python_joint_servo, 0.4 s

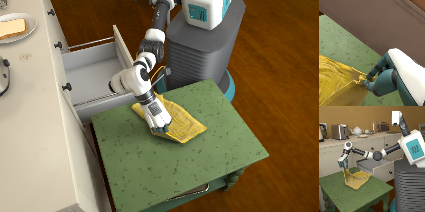R joints 86 -14 54 -154 93 140, 694 114 669, -15 9 -98, 50 87 0, 2, tips 16 28 125, 18 46 124, 7 44 68, -10 41 61, -21 40 55. Torso joints 34. Camera 1096 311 1383, -53 -29 -80, -48 88 0
arm.servo_j([1.495, -0.250, 0.942, -2.691, 1.630, 2.450])
arm.gripper.move(0.002)
arm.move_thumb(0.016, 0.028, 0.125)
arm.move_index(0.018, 0.046, 0.124)
arm.move_middle(0.007, 0.044, 0.068)
arm.move_ring(-0.010, 0.041, 0.061)
arm.move_little(-0.021, 0.040, 0.055)
torso.move(0.034)

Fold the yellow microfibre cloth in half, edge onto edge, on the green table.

arm.servo_j([1.527, -0.219, 0.939, -2.664, 1.661, 2.447])
arm.gripper.move(0.000)
arm.move_thumb(0.016, 0.033, 0.124)
arm.move_index(0.018, 0.042, 0.123)
arm.move_middle(0.007, 0.044, 0.069)
